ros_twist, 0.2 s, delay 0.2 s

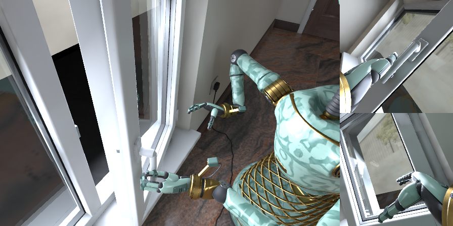R 318 -260 454, 80 57 -19, 60 -70 38, 81, tips 13 -10 103, 18 89 104, 3 90 105. L 559 -28 543, 49 -87 3, -87 -49 -5, 0, tips 54 -81 67, 19 -63 85, 4 -63 89. Camera 621 327 1065, -22 -71 -67, -97 25 4

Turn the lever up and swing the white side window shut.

right_twist: {linear: {x: 0.000, y: 0.001, z: -0.001}, angular: {x: 0.00, y: 0.00, z: 0.00}}
right_gripper: {position: 0.081}
right_thumb: {thumb_x: 0.000, thumb_y: 0.000, thumb_z: 0.000}
right_index: {index_x: 0.000, index_y: 0.000, index_z: 0.000}
right_middle: {middle_x: 0.000, middle_y: 0.000, middle_z: 0.000}
left_twist: {linear: {x: 0.008, y: -0.009, z: -0.004}, angular: {x: 0.00, y: 0.00, z: 0.00}}
left_gripper: {position: 0.000}
left_thumb: {thumb_x: 0.000, thumb_y: 0.000, thumb_z: 0.000}
left_index: {index_x: 0.000, index_y: 0.000, index_z: 0.000}
left_middle: {middle_x: 0.000, middle_y: 0.021, middle_z: -0.031}
